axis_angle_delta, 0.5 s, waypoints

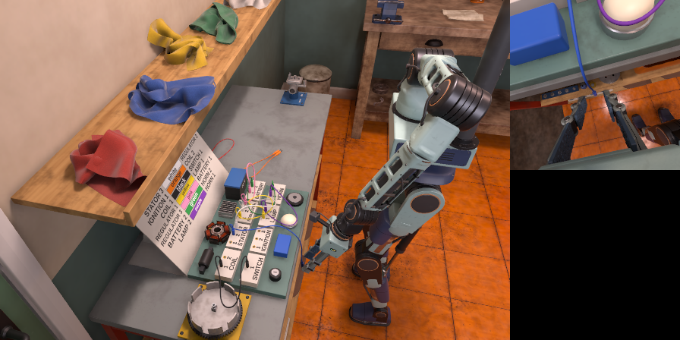R 289 395 730, 43 0 -90, 0 -100 0, 40. Base. Camera 244 1104 1721, 21 -72 -66, -97 -25 -3

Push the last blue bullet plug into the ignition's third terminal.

position: 1.7 -0.1 -1.5; rotation: 0.01 1.00 -0.03 3.0; gripper: 2.8
base: 0.0 0.0 0.0
